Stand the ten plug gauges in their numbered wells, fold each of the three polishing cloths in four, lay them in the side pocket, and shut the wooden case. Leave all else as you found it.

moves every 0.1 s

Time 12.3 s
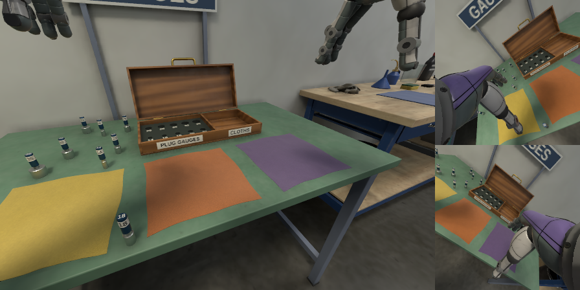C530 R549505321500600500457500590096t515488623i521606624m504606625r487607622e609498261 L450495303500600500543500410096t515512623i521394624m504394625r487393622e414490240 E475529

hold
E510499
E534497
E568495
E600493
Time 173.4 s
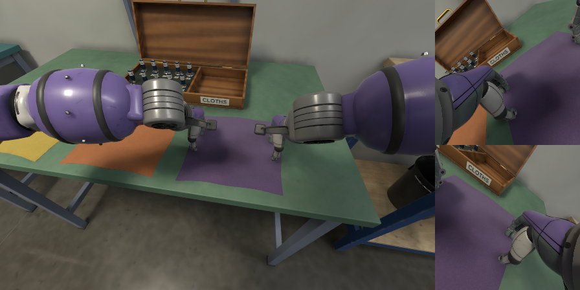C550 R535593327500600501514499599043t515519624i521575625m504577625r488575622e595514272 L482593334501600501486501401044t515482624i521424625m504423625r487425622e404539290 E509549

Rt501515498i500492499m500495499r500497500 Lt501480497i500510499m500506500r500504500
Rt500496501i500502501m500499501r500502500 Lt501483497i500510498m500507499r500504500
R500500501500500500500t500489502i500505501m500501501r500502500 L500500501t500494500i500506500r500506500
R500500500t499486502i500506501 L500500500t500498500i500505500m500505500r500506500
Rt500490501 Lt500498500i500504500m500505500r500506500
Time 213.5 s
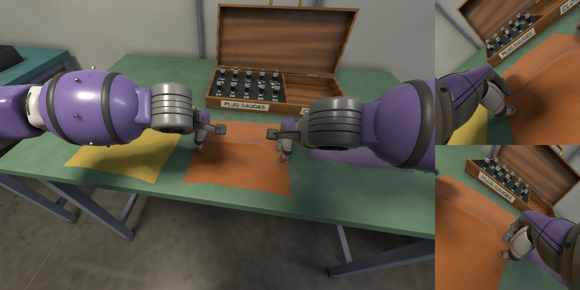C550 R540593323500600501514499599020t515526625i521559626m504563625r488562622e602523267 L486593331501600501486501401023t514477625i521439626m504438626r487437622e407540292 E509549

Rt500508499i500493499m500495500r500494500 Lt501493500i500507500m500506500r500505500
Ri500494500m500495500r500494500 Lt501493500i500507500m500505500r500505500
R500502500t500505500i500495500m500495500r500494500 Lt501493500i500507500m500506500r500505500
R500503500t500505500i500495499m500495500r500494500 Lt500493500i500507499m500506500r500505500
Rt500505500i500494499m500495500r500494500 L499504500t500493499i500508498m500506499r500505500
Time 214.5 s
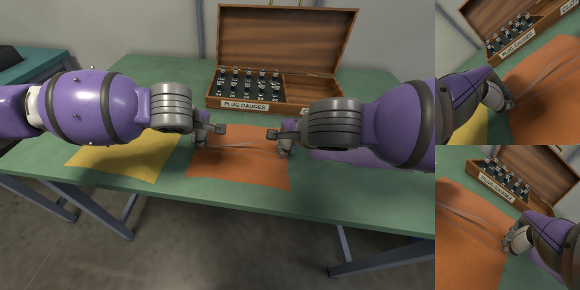C550 R540593324500600501514499599000t515537625i522549625m504550626r487547621e602523267 L486593331501600502486502401000t515465624i520450626m504450625r487453622e407540292 E509549

Rt503531486i498482492m501491495 Lt504466485i498520490m501509495
Rt504533484i497481490m501490495 L499505500
Rt505527486 Li498522490
Rt506525487 L499504500
Ri498484492
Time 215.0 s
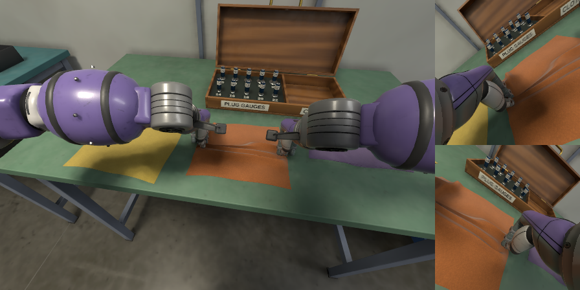C550 R540594324500600502514498599000t512546622i521546624m504548625r487547621e602523267 L486593331501600502486502401000t517463624i522449626m504453624r487453622e407539292 E509549

hold
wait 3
R501501500 L499503499
R501499500 L499501499
R500496500 L499498500
R500493500 L499496500
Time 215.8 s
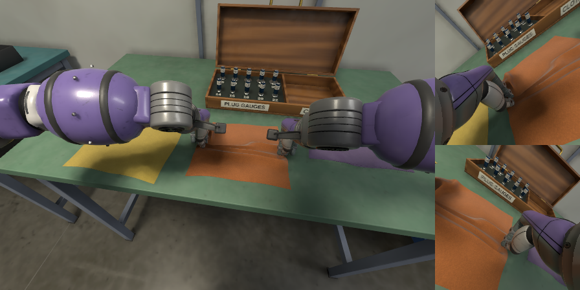C550 R540593323500600501514499599000t512546622i521545624m504548625r487547621e602522266 L486592331500600501486501401000t517463624i522449626m504454623r487453622e407539291 E509549

R500491500 L500493500
R500491500 L500492500
R500491500 L500492500
R500491500 L500492500
R500493500t504508497i499497498m501498498r500504500 L500493500
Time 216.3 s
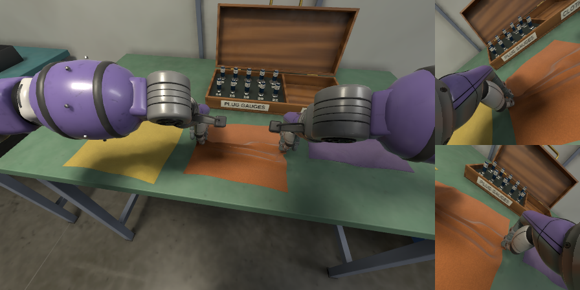C550 R540588323500600502514498599000t512546622i521545624m504548625r487547621e602520266 L485589331500600501486501401000t517463624i522449626m504454623r487453622e407537291 E509549

R500495500t502503498i501500500m500500499 L500495500
Rt502499500i501502501m499501500
R500499500t501498500i501501500m499501500 L500499500
hold
Rt501499500i500501500
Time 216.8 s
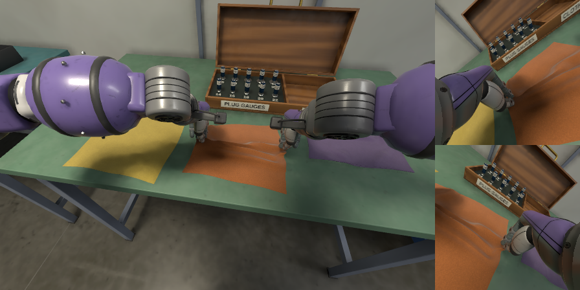C550 R540586323500600501514499599000t512543622i522547625m503550625r487551621e602519265 L485587331500600501486501401000t517463624i522449626m504454623r487453622e407537292 E509549

Rt501499500
Ri501503501
Rt501499500i502505502r500501500
Rt501491501i503513503m499508501r499509502
Rt501476502i502525504m498523503r499522502
Rt501468501i501530501m500531501r500531500
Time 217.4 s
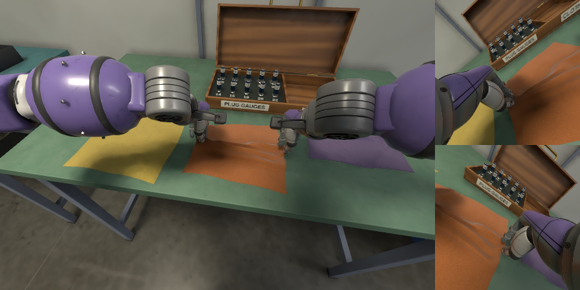C550 R540587323500600501514499599010t513533624i524557627m502560627r487560623e602519265 L485587331500600501486501401000t517463624i522449626m504454623r487453622e407537292 E509549

Rt501475500i500528499m501522499
Ri499517498m502512498r501512498
Ri498508498m501505499r501505499
Rm501503499
Ri498500499r500501500
Rt501500501
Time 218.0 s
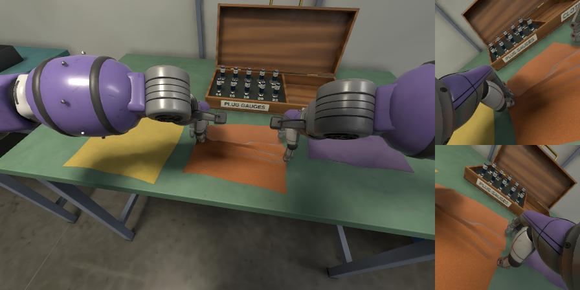C550 R540587323500600501514499599061t514508624i522585626m504585626r488585621e602519265 L485587331500600501486501401000t517463624i522449626m504454623r487453622e407537292 E509549

Rt501501501i499500499
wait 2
R499500501
R497501502
R494502502499499500500
R492503502e495504506
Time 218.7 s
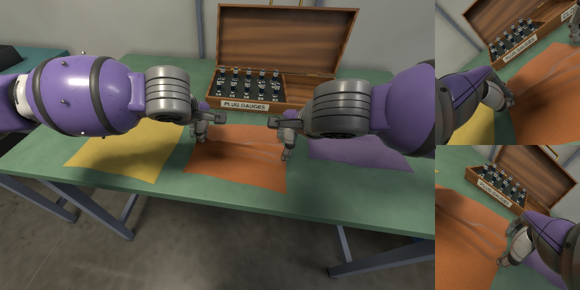C550 R539587324500600501514499599061t515509624i521585625m504585625r487585622e601519267 L485587331500600501486501401000t517463624i522449626m504454623r487453622e407537292 E509549

R491504503
R492506503499500501500
R494507502499499501500
R497509501
R499509501
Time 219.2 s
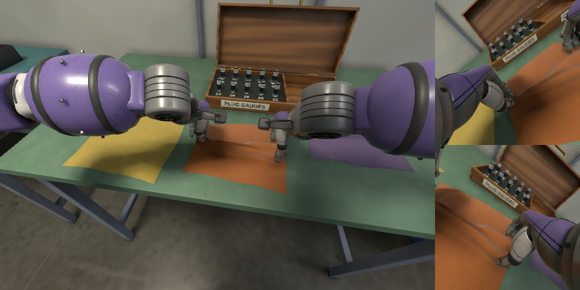C550 R535590325500600499513501599061t515509624i521585625m504585625r487585622e599520269 L485586331500600501486501401000t517463624i522449626m504454623r487453622e407537292 E509549

R500507500499500500500
hold
R500501500
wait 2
R500501500
R500503500
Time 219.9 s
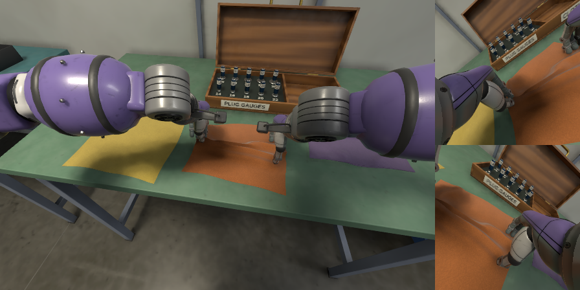C550 R535592325500600498513502599061t515509624i521585625m504585625r487585622e598521270 L485586331500600501486501401000t517463624i522449626m504454623r487453622e407537292 E509549

R500504500
R500504500
R500503500
R500504500
Rm500500501
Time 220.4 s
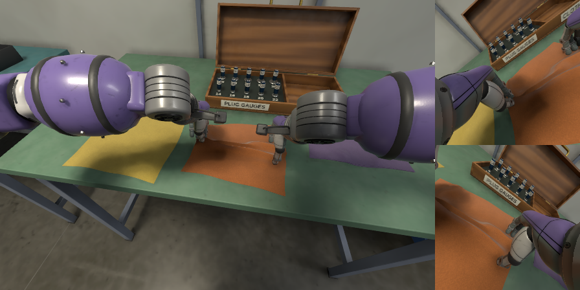C550 R535593325500600499513501599060t515509625i521584625m504584625r487585622e598522270 L485586331500600501486501401000t517463624i522449626m504454623r487453622e407537292 E509549

R500504499
hold
Rm501501501
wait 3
R499504499500499501500
Rm500502502
R500504499t501501500
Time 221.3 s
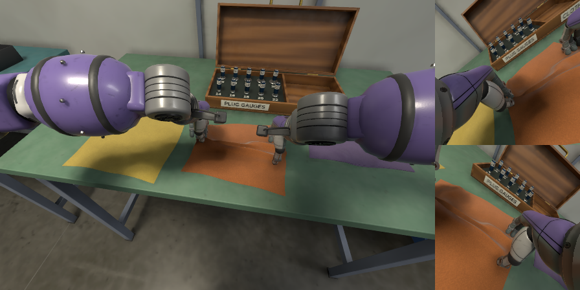C550 R535593325500600501512500599060t514509624i521584625m504584625r487585622e598522270 L485586331500600501486501401000t517463624i522449626m504454623r487453622e407537292 E509549

R500504499499500500500t501505500i500494501m500495501r500495500
Ri500494500m500495500
Rt500505500m500495500r500495500
Rt500504500i500495500m500495500r500495500
R501503499t500504500i500495500m500495500r500495500
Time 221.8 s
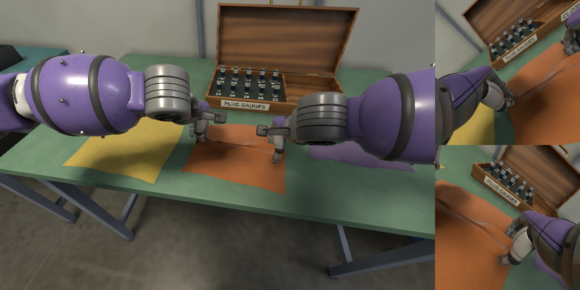C550 R535593325500600500512500599049t515513624i521577625m504578625r488578622e598522270 L485586331500600501486501401000t517463624i522449626m504454623r487453622e407537292 E509549

Rt500504500i500495500m500495500r500495500
Rt500505500i500495500m500495500r500495500
R500504499i500495500m500496500r500495500
Rt500505500i500495500m500496500r500495500
Rt500505500i500495500m500496500r500495500
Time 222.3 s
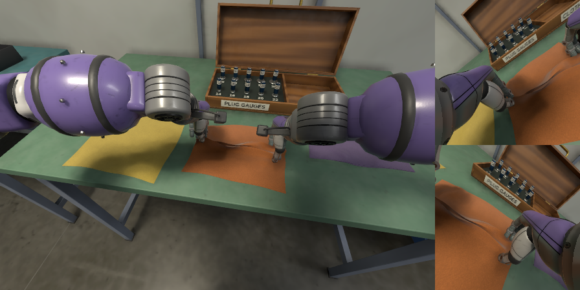C550 R535593325499600500512500599039t514517624i521570625m504572625r488570622e599522270 L485586331500600501486501401000t517463624i522449626m504454623r487453622e407537292 E509549

Rt501505500i500495500m500496500r500495500
Rt501506500i500495500m500496501r500495500
R501503500t501506500i500495500m500496501r500495500
Rt500506500i500495500m500496500r500495500
Rt500506500i500495500m500495500r500495500
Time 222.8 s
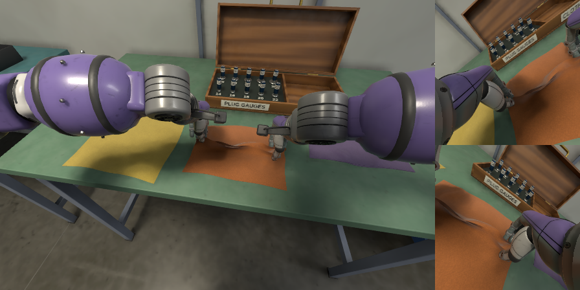C550 R535593325499600500512500599026t515523625i521563625m504565625r488563622e599522270 L485586331500600501486501401000t517463624i522449626m504454623r487453622e407537292 E509549

R500504499t500506500i500495500m500495500r500495500
Rt500507500i500495500m500495500r500495500
Rt500507500i500494500m500495500r500495500
R501504500t500507500i500494500m500495500r500495500
Rt500507500i500494500m500495500r500495500
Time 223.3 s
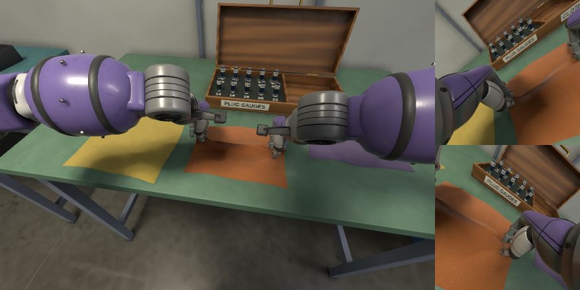C550 R535593325499600500512500599011t514530625i521555626m504556625r487554622e599522270 L485586331500600501486501401000t517463624i522449626m504454623r487453622e407537292 E509549

R501503500t501508499i500493499m500495500r500495500
Rt501504499i500492498m500495500r500495500
Ri499496499m500494500r500495500
Rm500494499
R500504499t501504499i500499499m500500499
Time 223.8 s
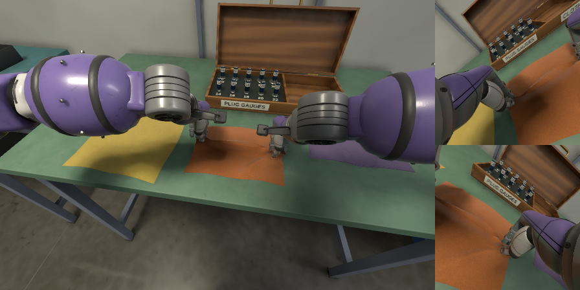C550 R535593325499600500512500599002t515533625i521550626m504549625r487547622e598522270 L485586331500600501486501401000t517463624i522449626m504454623r487453622e407537292 E509549

Rt502515496i499491497m500498498
Rt503526491i499486494m501495497
Rt504532486i498482492m501491496
hold
Rt504532485m500490495
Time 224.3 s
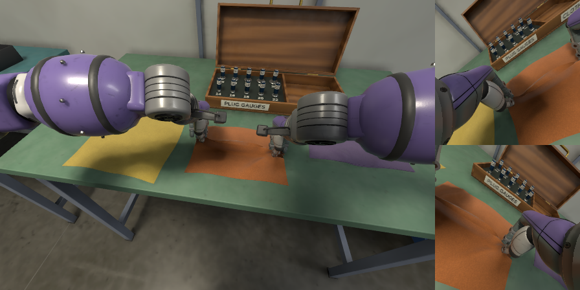C550 R535593325499600500512500599000t514535624i521548625m505551625r487547622e598522270 L485586331500600501486501401000t517463624i522449626m504454623r487453622e407537292 E509549

Rt505533485i497482491
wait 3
R501502500 L500499500
R501499500 L500497500
R501496500 L500494500
R501492500 L500493500
